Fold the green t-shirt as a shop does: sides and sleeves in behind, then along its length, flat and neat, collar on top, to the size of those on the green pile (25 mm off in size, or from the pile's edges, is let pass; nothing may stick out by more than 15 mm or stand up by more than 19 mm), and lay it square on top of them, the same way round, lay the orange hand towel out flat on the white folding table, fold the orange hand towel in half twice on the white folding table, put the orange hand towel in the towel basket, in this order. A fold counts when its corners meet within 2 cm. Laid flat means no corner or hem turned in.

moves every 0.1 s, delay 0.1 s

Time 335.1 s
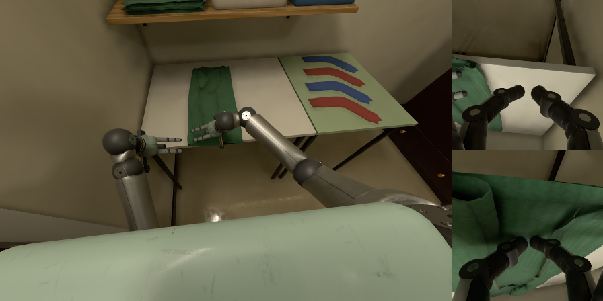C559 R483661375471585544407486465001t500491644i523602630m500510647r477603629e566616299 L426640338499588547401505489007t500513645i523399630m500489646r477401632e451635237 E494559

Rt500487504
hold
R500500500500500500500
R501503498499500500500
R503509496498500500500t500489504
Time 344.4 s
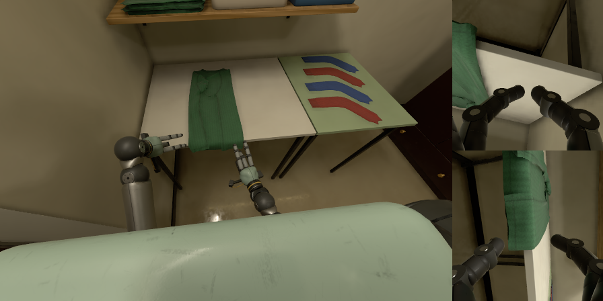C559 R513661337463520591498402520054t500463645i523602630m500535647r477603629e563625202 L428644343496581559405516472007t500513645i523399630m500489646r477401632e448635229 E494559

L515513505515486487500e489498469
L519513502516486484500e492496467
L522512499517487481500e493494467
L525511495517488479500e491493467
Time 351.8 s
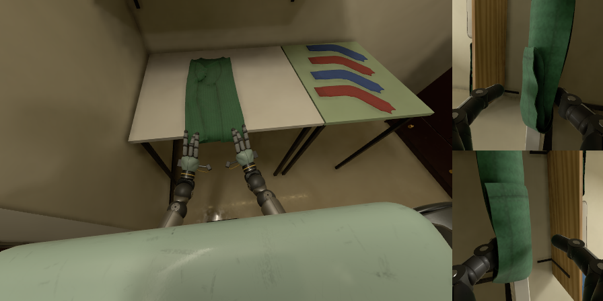C559 R510646358463475589504403474055t500463645i523602630m500536647r477603629e560634225 L464646353514475596496597526055t500537645i523399630m500465646r477401632e436634213 E494559

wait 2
Rt500502499m500499500 Lt500498500m500501500
Rt500505499m500495500 Lt500495500m500505500
Rt500505500
Rt500505500m500495500 Lt500495500m500505500
Rt500505500m500495500 Lt500495500m500505500
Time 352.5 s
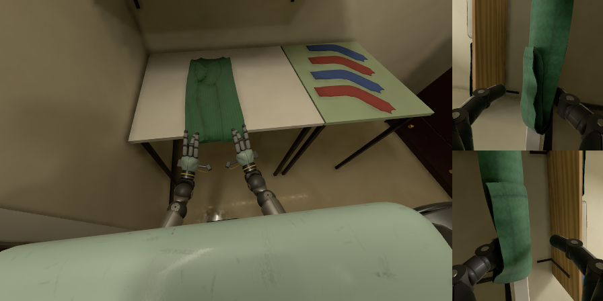C559 R510646358463475589504403474048t500467645i523602630m500532647r477603629e560634225 L464646353514475596496597526048t500534645i523399630m500468646r477401632e436634213 E494559

Rt500505500m500495500 Lt500494500m500505500
Rt500505500m500495500 Lt500494500m500505500
Rt500505500m500495500 Lt500494500m500505500
Rt500505500m500495500 Lt500494499m500505500
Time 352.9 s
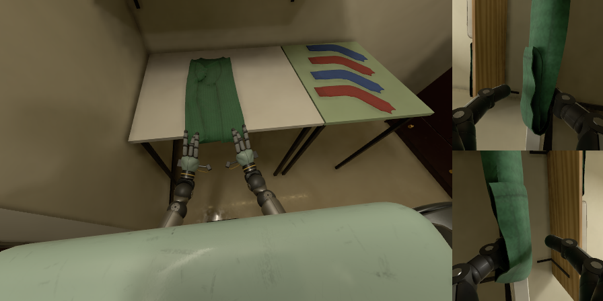C559 R510646358463475589504403474039t500471645i523602630m500527647r477603629e560634225 L464646353514475596496597526038t500529645i523399630m500473646r477401632e436634213 E494559

Rt500505500m500495500 Lt500494499m500505500
Rt500505500m500495500 Lt500494500m500505500
Rt500505500m500495500 Lm500505500
Rt500505500m500495500 Lt500496500m500504500
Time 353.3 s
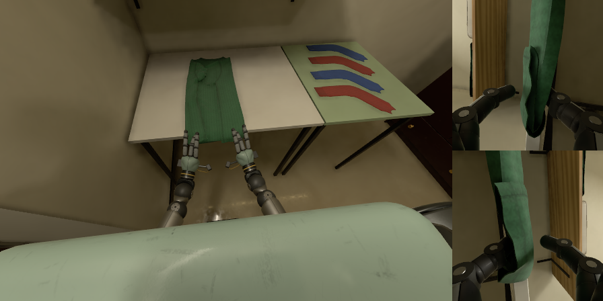C559 R510646358463475589504403474027t500477645i523602630m500521647r477603629e560634225 L464646353514475596496597526025t500522645i523399630m500479646r477401632e436634213 E494559

Rt500505500m500495500 Lt500495500m500505500
Rt500505500m500495500 Lt500495500m500505500
Rt500505500m500495500 Lt500495500
Rt500505500m500495500 Lt500495500m500505500
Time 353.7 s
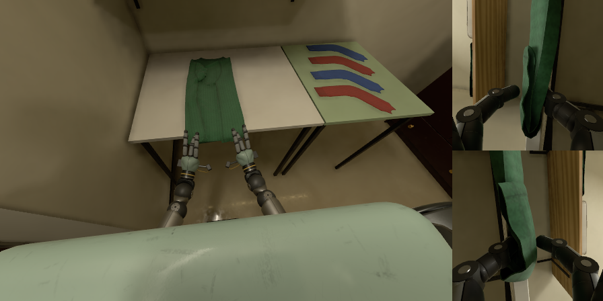C559 R510646358463475589504403474017t500481645i523602630m500516647r477603629e560634225 L464646353514475596496597526016t500518645i523399630m500484646r477401632e436634213 E494559

Rt500505500m500495500 Lt500495500m500505500
Rt500505500m500495500 Lt500495500
Rt500505500m500495500 Lt500495500m500505500
Rt500505500m500494500 Lt500495500m500505500
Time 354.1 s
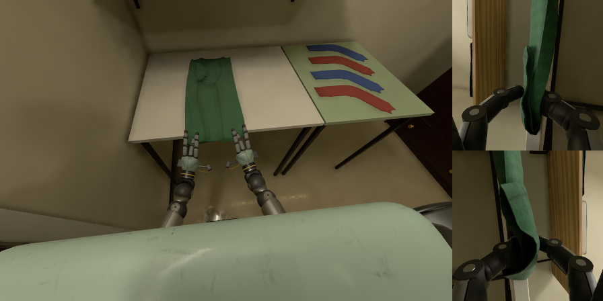C559 R510646358463475589504403474008t500486645i523602630m500511647r477603629e560634225 L464646353514475596496597526006t500513645i523399630m500489647r477401632e436634213 E494559

Rt500505500m500493499 Lt500495500m500505500
Rt500506500m500492499 Lt500494500m500506500
Rt500507499m500491498 Lm500508499
Rt500513494i500499501m500480490r500498501 Lt500497499m500505498
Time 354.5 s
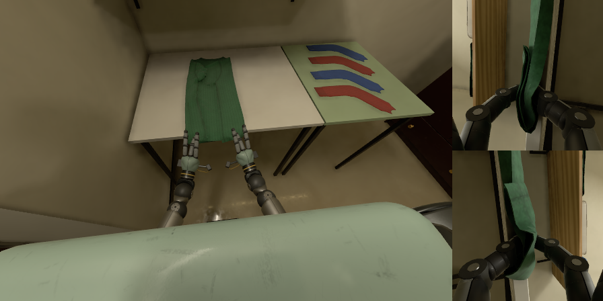C559 R510646358463475589504403474003t500489647i523602630m500510649r477603629e560634225 L464646353514475596496597526002t500510647i523399630m500490649r477401632e436634213 E494559

Rt500526485i500497503m500462475r500496504 Lt500485493i500501500m500523489r500498498
Rt500536476i500493506m500450458r500494505 Lt500473485i500503503m500539474r500501500
Ri500492506r500494505 Lt500464476i500506505m500550459r500504503
Ri500493506r500494505 Li500506505r500505504
Ri500493505r500494505 Lt500465476i500507505r500504503
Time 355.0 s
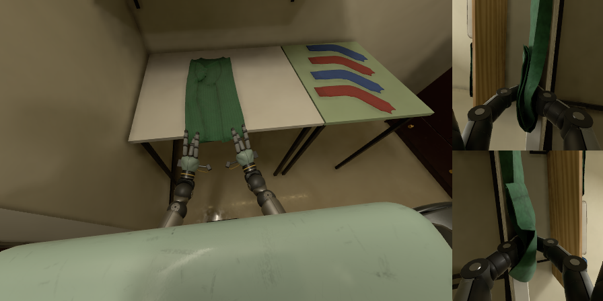C559 R510646358463475589504403474001t500490646i523595636m500508648r477597634e560634225 L464646353514475596496597526000t500509646i523403634m500491648r477406637e436634213 E494559

Ri500493504r500493505 Li500506504r500503502
Ri500494504r500493505 Li500504503
Ri500494503r500496503 Li500505503
Ri500494504r500496502 Li500505503r500499499
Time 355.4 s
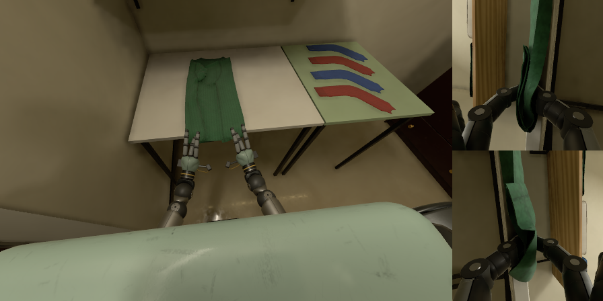C559 R510646358463475589504404474001t500490646i523588640m500508648r477590639e560634225 L464646353514475596496597526000t500509646i523409639m500491648r477412641e436634213 E494559

Ri500495503r500499501 Li500503502
Ri500496502 Li500503502
Ri500499500r500498501 Lr500497498
Ri500499500r500499500 Li500501500
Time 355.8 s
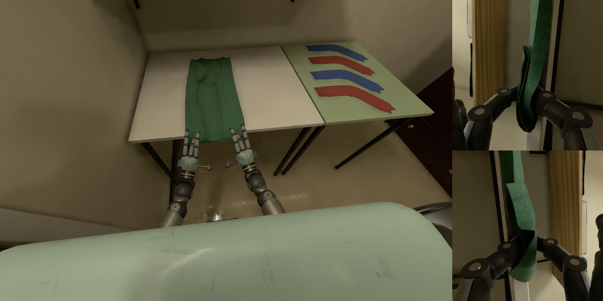C559 R510646358463475589504404474001t500490646i523581644m500508648r477588641e560634225 L464646353514475596496597526000t500509646i523415642m500491648r477415643e436634213 E494559

Ri500498501
Ri500497501r500498501 Li500500499
Ri500497501r500496502 Li500503501
Rr500495503 Li500505502
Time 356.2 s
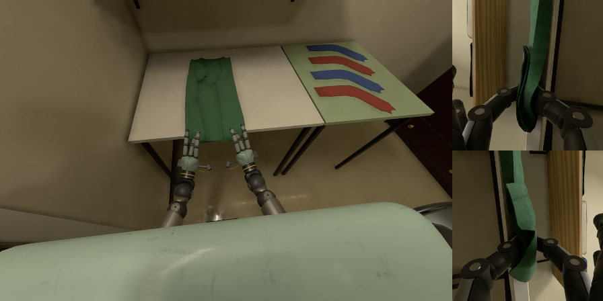C559 R510646358463475589504404474001t500490646i523579644m500508648r477586642e560634225 L464646353514475596496597526000t500509646i523415642m500491648r477415642e436634213 E494559

Ri500499501 Li500506503
Rr500497501
Rr500499500
Ri500499500r500499500 Li500502501
Ri500500499r500497501
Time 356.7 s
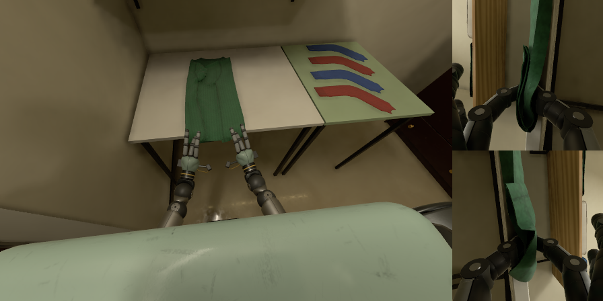C559 R510646358463475589504404474001t500490646i523578645m500508648r477580644e560634225 L464646353514475596496597526000t500509646i523422645m500491648r477414642e436634213 E494559

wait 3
Ri500500501
hold
hold
Ri500499500
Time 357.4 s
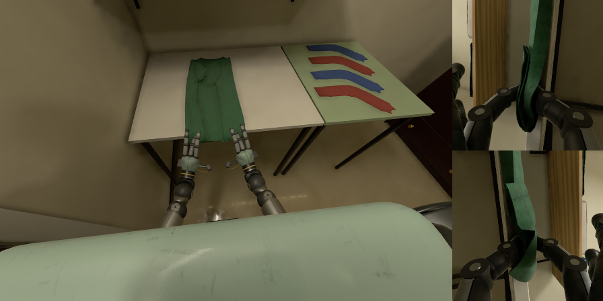C559 R510646358463475589504404474001t500490646i523578645m500508648r477578645e560634225 L464646353514475596496597526000t500509646i523422645m500491648r477414642e436634213 E494559

hold
R500498499499500500500 L501498499
R500493498496500499500 L501493498496500499500
R500488498492500499500 L501487497491500498500
R500485498489500499500 L500484497489500499500
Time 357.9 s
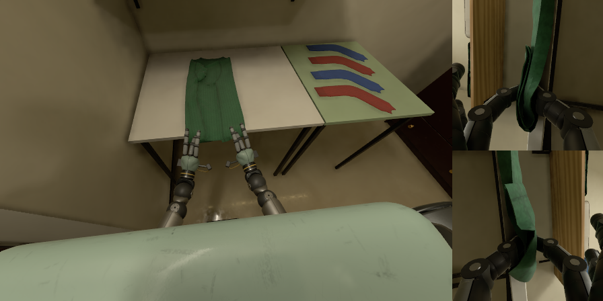C559 R510644358463479590503402478001t500490646i523578645m500508648r477578645e560633224 L464644353514479597498598522000t500509646i523422645m500491648r477414642e436634212 E494559

R500484498487500498500 L501484498488501499500
R500485499487500498500m500451460 L501485499487501498500
R500486499486500498500 L500485500486500498500
R500487499485500498500 L500486500486500499500
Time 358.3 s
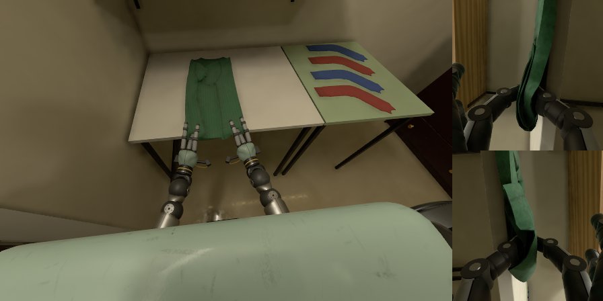C559 R510638358463497593500400497001t500490646i523578645m500508648r477578645e560632219 L464638352515497599500600503000t500509646i523422645m500491648r477414642e436632207 E494559

R500487500485500498500 L500487500485500499500
R499488502486500499500 L499489502485500498500
R499489504486500499500 L499489504486500498500
R500492504486500498500 L499491505487500499500
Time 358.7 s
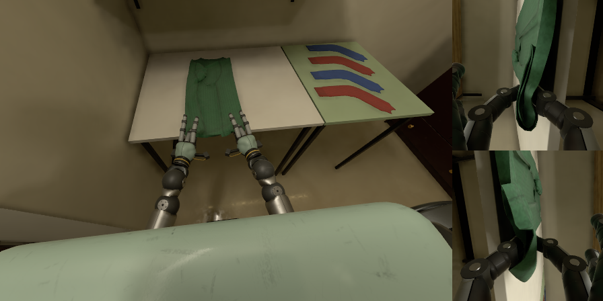C559 R510634359463521590498402522001t500490646i523578645m500508648r477578645e557633221 L464633354515521597503598478000t500509646i523422645m500491648r477414642e437633210 E494559

R500493505487500498500 L500493504487500499500
R499494505488500499500m500452460e490503517 L499494504488500499500
R500495504490500499500 L499495504490500499500
R500497502494500499500 L500497503494500499500
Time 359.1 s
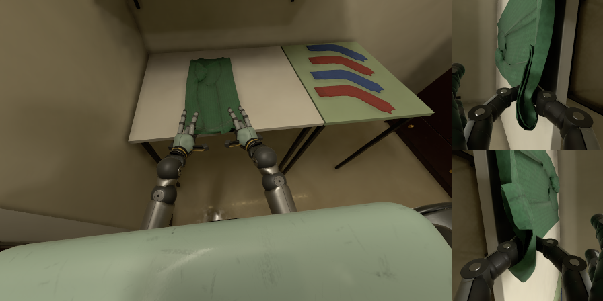C559 R510632361464536586496407537000t500489646i523578645m500508647r477578645e555634226 L464632355515536592504593463000t500509646i523422645m500491648r477414642e438634215 E494559

hold
hold
hold
R500498500 L500498499
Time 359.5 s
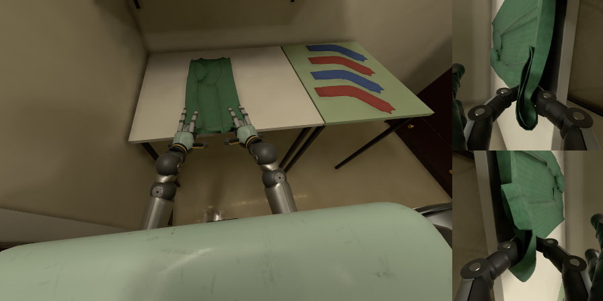C559 R510632361464539585495409540000t500489646i523578645m500508647r477578645e554634229 L464632356516539591505592460000t500509646i523422645m500491648r477414642e439635218 E494559

R500495500e499497501 L500496499e502497501
R500491499e499492501 L500491499e502492501
R500487499e500487500 L500486499e501487501
R500483499e500483500 L500483499e500483501
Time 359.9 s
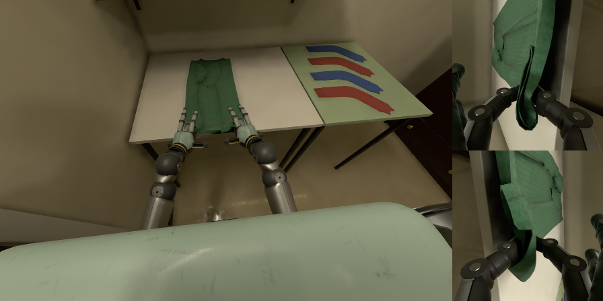C559 R510631361464539585495409540000t500489646i523578645m500508647r477578645e553634229 L464631356516539591505592460000t500509646i523422645m500491648r477414642e439635218 E494559

R500479499e500480501 L500479499e500480501
R500475499e500480502 L500475499e500480502
R500474499e499480502 L500474499e500480503
R501476499e499480502 L500476499e500480502
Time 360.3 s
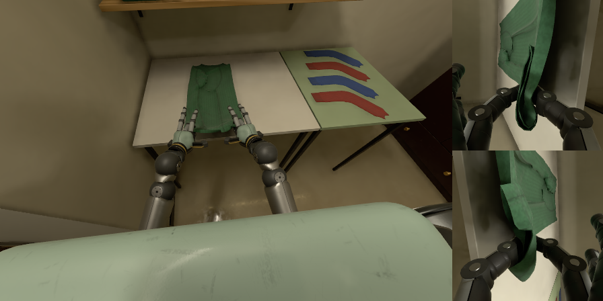C559 R510630361464539585495409540000t500489646i523578645m500508647r477578645e553635229 L464630356516539591505592460000t500509646i523422645m500491648r477414642e439636218 E494559

R501478499e500479501 L500477499e500479502
R500479499e500479501 L500478499e500479501
R500479499e500479501 L500479499e500479501
R500479499e500480501 L500480499e500480501
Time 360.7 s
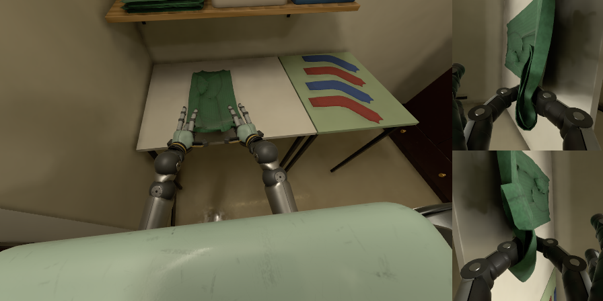C559 R510630361464539585495409540000t500489646i523578645m500508647r477578645e553634230 L464630356516539591505592460000t500509646i523422645m500491648r477414642e439635218 E494559

R500480499e500480500 L500481499e500480501
R500480499e500480501 L500480499e501480501
R500479499e500480501 L500479499e501480501
R500479499e500479501 L500479499e500480501
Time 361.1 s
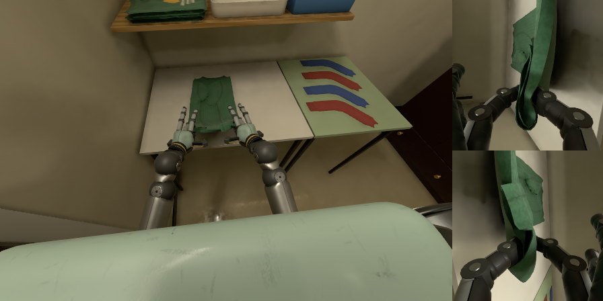C559 R510630362464539585495409540000t500489646i523578645m500508647r477578645e553636229 L464630356516539591505592460000t500509646i523422645m500491648r477414642e439636218 E494559

R501479499e500480501 L500479499e500480501
R501479499e500480500 L500479499e500480501
R500479499e500479500 L500479499e500480501
R500479499e500480500 L500479499e500480501
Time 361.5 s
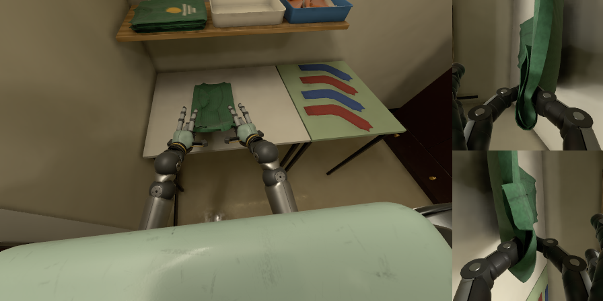C559 R510630362464539585495409540000t500489646i523578645m500508647r477578645e553634230 L464630356516539591505592460000t500509646i523422645m500491648r477414642e439635218 E494559

R500480499e500480500 L500479499e500480501
R500479499e500480501 L500479499e500480501
R500479499e500480501 L501479499e500480501
R500478499e500480501 L501479499e500480501
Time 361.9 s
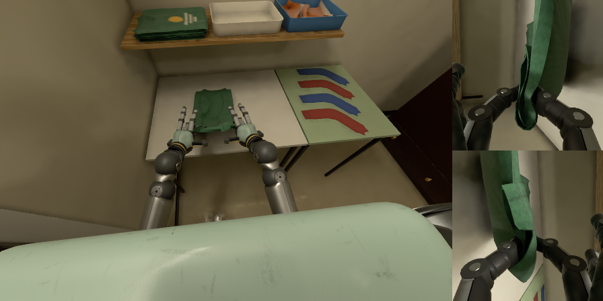C559 R510630362464539585495409540000t500489646i523578645m500508647r477578645e553635230 L464630356516539591505592460000t500509646i523422645m500491648r477414642e440635218 E494559

R500480499e500480500 L500479499e500480501
R500480498e500480500 L500479499e500480501
R501479498e500480500 L500479499e500480501
R501479499e500480501 L500480498e500480500
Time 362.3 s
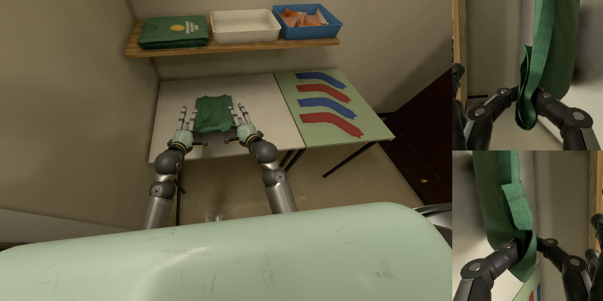C559 R510630361464539585495409540000t500489646i523578645m500508647r477578645e553634229 L464630356516539591505592460000t500509646i523422645m500491648r477413642e440635218 E494559

R500479499e499479501 L500480498e500479500
R500481499e500479500 L500481499e500479500
R500483499e500479499 L500483499e500479500
R500487499e500483499 L500487499e500483500
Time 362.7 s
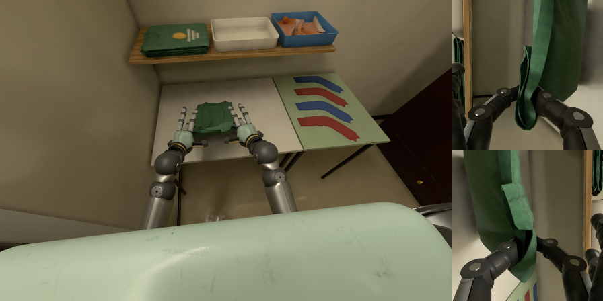C559 R510631361464539585495409540000t500489646i523578645m500508647r477578645e553634229 L464631356516539591505592460000t500509646i523422645m500491648r477413642e439635218 E494559

R500491499e500490500 L500491499e500490500
Re500496501 Le500496501
hold
hold
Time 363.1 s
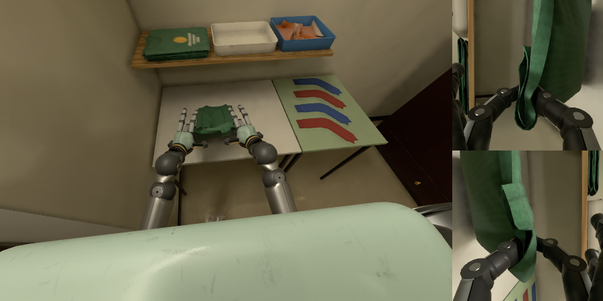C559 R510632362464539585495409540000t500489646i523578645m500508647r477578645e553634229 L464632356516539591505592460000t500509646i523422645m500491648r477413642e439635218 E494559

hold
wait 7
B505500500
B515500500
B529500500
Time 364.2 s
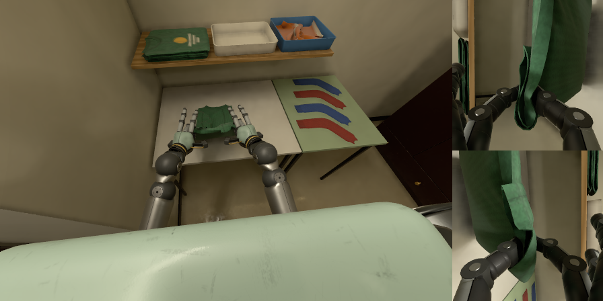C559 R510631362464539585495408540000t500489646i523578645m500508647r477578645e553634230 L464631356516538591505592460000t500509646i523422645m500491648r477413642e439635218 E494559

B541500500
L500503506499500500500 B549500500
B554500500
B553500501
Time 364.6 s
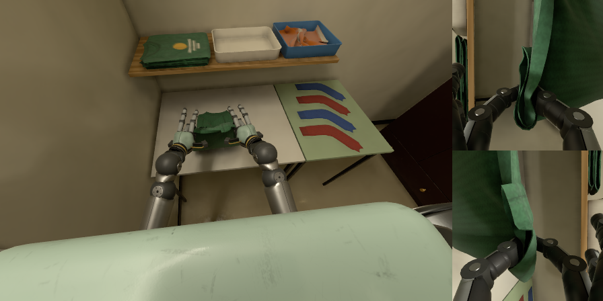C559 R510632362464539585495409540000t500489646i523578645m500508647r477578645e553634229 L464632356516539591505591460000t500509646i523422645m500491648r477413642e440635217 E494559

B549500501
L500497496 B541500500
B530500500
B518500500
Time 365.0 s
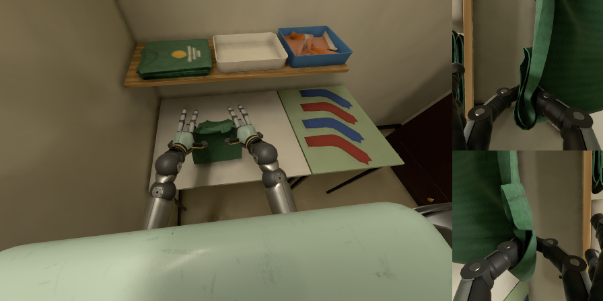C559 R510632361464539585495409540000t500489646i523578645m500508647r477578645e554634225 L464632355516539591505591460000t500509646i523422645m500491648r477413642e440635214 E494559

hold
hold
hold
hold
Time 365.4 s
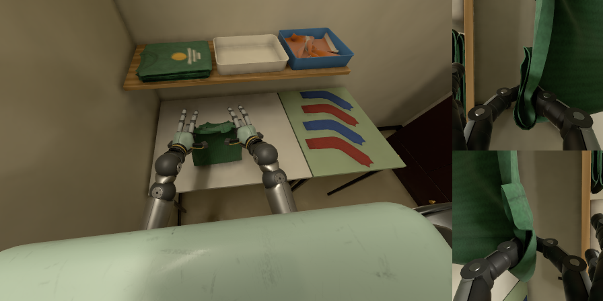C559 R510631361464539585495408540000t500489646i523578645m500508647r477578645e553634229 L464631356516539591505592460000t500509646i523422645m500491648r477413642e439635218 E494559

hold
hold
hold
hold
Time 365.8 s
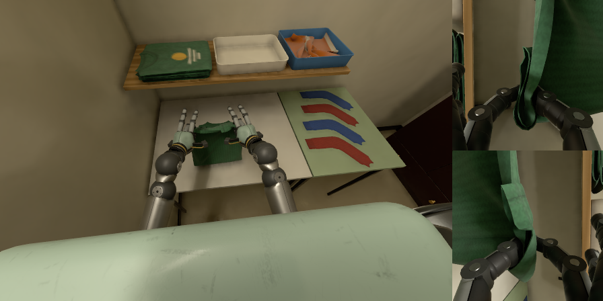C559 R510632361464539585495409540000t500489646i523578645m500508647r477578645e553634229 L464632356516539591505591460000t500509646i523422645m500491648r477413642e440635217 E494559

hold
hold
R500504505499500500500 L500504505499500500500
R499508511497500500500 L499508511497500500500
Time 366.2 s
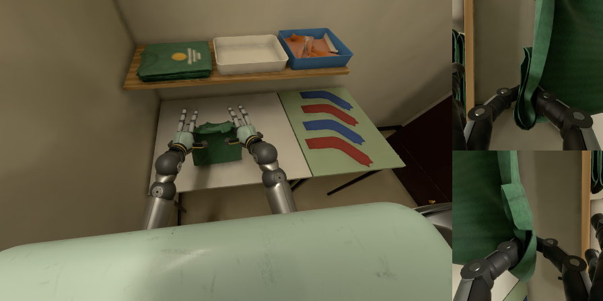C559 R510632362464539585495409540000t500489646i523578645m500508647r477578645e553634229 L464632356516539591505591460000t500509646i523422645m500491648r477413642e439635218 E494559

R499509513496500500500 L499509513496500499500
R499509512496499500500 L499510512496500499500
R499510511496499499500 L499510512497501500500
R500510512497500500500 L500510512497501500500
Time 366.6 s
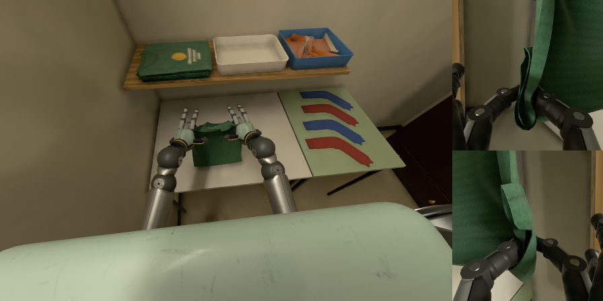C559 R509637368464545582494411546000t500489646i523578645m500508647r477578645e553635237 L463637362516544588505589455000t500509646i523422645m500491648r477413642e439636225 E494559

R500510513496500500500 L499511512496500499500
R499511514496500500500 L499511513495500499500
R499512515496500500500 L499512515495500499500
R499513515495499499500 L499513515496500499500
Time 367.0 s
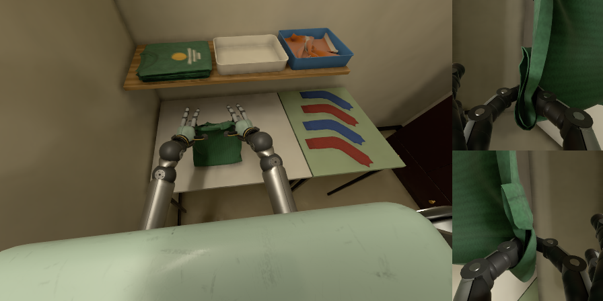C559 R509643375464549579494414551000t500489646i523578645m500507647r477578645e552636244 L463642369517550585507586449000t500509646i523422645m500491648r477413642e440636233 E494559

R499513515495499499500 L499514515496501500500
R499513515495500500500 L498514515495501500500
R499514515496500500500 L498514515495500499500
R499515515496499500500 L499515515496500499500
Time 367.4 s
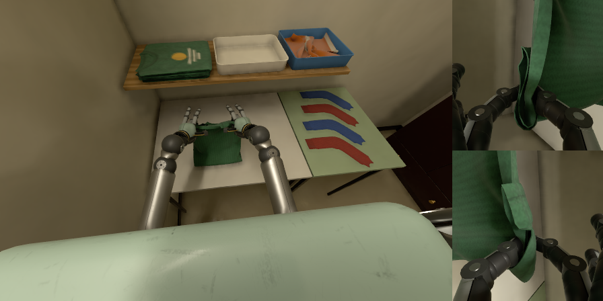C559 R508649382464555575493418557000t500489646i523578645m500507647r477578645e550635252 L462649376518555581507582443000t500509646i523422645m500491648r477413642e441635240 E494559

R499515515496499500500 L499515515496501499500
R499515515496499500500 L499515515496501499500
R499515515496499500500 L499515515496501499500
R499515514496499501500 L499516514496501499500
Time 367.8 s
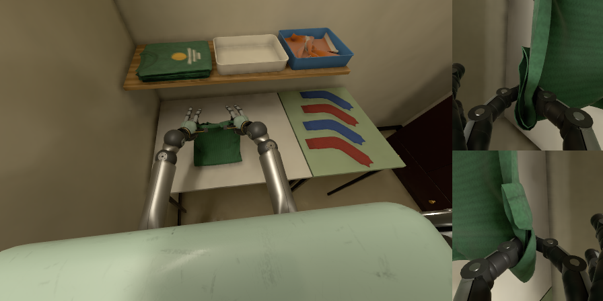C559 R508656388463559572493421561000t500489646i523578645m500507647r477578645e549634258 L462656382520559578507579439000t500509646i523422645m500491648r477413642e441634246 E494559

R499515513496499501500 L499515514497501499500
R499515513497499500500 L499514513497501499500
R499514513497500500500 L498513512497500499500
R500513512497500500500 L499513511497500499500
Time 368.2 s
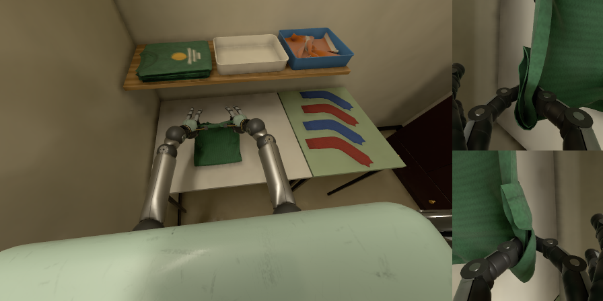C559 R507663394461562568492424565000t500489646i523578645m500507647r477578645e548632266 L462663388522563575508575435000t500509646i523422645m500491648r477413642e442632254 E494559

R500513511497499500500 L499513511497501499500
R500512511497499500500 L499513511497501499500
R499512510497500500500 L499513510497500499500
R499512509497500500500 L499512509497500499500
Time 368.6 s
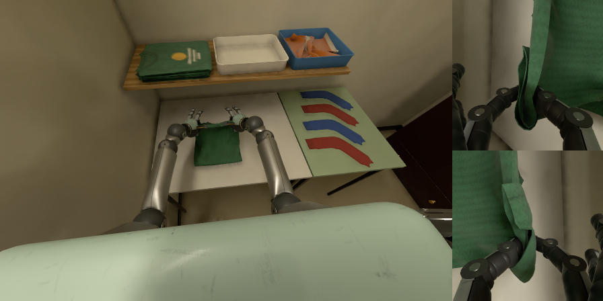C559 R507669399460565564492428568000t500489646i523578645m500507647r477578645e548630273 L461669394523566572508572431000t500509646i523422645m500491648r477413642e442630261 E494559

R499511509497499500500 L499511509497501499500
R500509508498499500500 L499510508
R500506504 L499506505499500500500
R500502500499500500500
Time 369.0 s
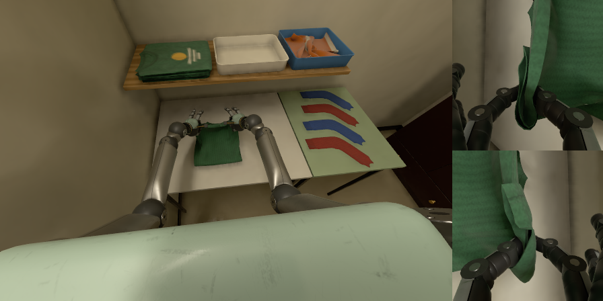C559 R507674403460568562491430571000t500489646i523578645m500507647r477578645e548627279 L461674398525568569508570429000t500509646i523422645m500491648r477413642e441627267 E494559

hold
hold
hold
hold
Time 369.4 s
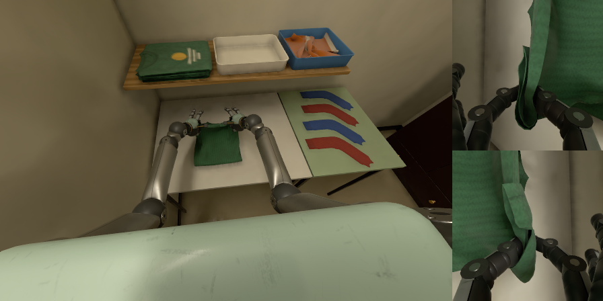C559 R507674403460568561491431571000t500489646i523578645m500507647r477578645e548627280 L461674398524568569508570429000t500509646i523422645m500491648r477413642e441627268 E494559

L500499499
R500499498 L500499498 B501500500
R500498496 L500499496 B503500500
R500499495 L501499495 B504500500
R501499494 L501499494 B505500500
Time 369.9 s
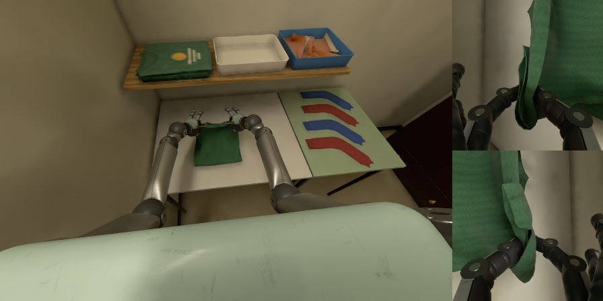C559 R507674403460568561491431571000t500489646i523578645m500507647r477578645e548627280 L461674397524568569508570429000t500509646i523422645m500491648r477413642e441628267 E494559

R501499492 L501499492 B507500500
R501499490 L501499490 B509500500
R501499489 L501499489 B510500500
R501500488 L501499488 B511500500
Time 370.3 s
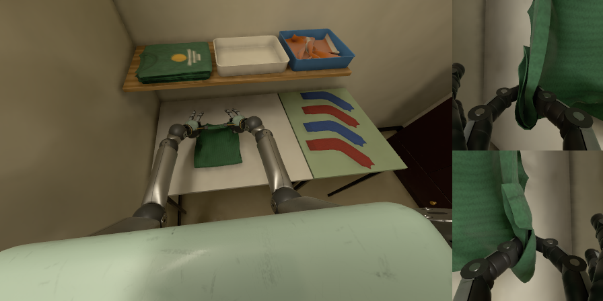C559 R507674400460568561491431571000t500489646i523578645m500507647r477578645e548629277 L461675394524568569508570429000t500509646i523422645m500491648r477413642e442629264 E494559

R502499487 L501499487 B512500500
R502499485 L502499485 B514500500
R502499485 L502499485 B515500500
R501500485 L502500485 B515500500
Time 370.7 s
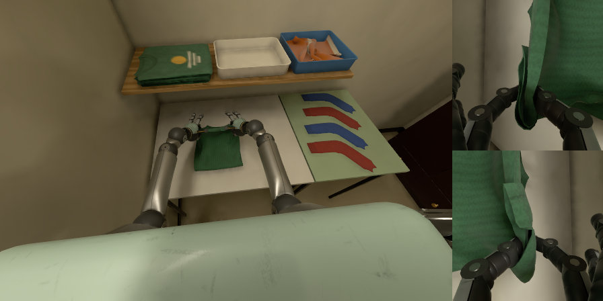C559 R508674394460568561491431571000t500489646i523578645m500507647r477578645e549631271 L462674388524568569508570429000t500509646i523422645m500491648r477413642e442631258 E494559

R502499484 L502500484 B515500500
R502499483 L502499482 B516500500
R502499482 L502499482 B517500500
R502499483 L502499483 B517500500
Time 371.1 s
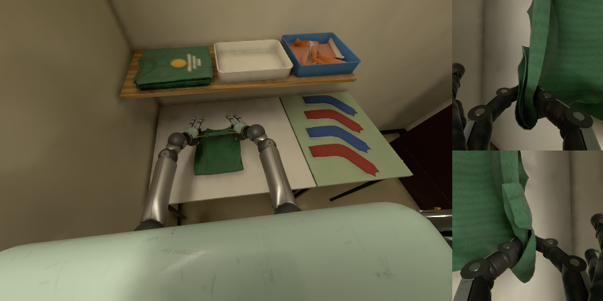C559 R509674388460568561491431571000t500489646i523578645m500507647r477578645e549633265 L463674382524568569508570429000t500509646i523422645m500491648r477413642e442633252 E494559

R502500483 L502499484 B516500500
R502499483 L502499483 B516500500
R502498483 L502499482 B516500500
R502499483 L502499483 B516500500
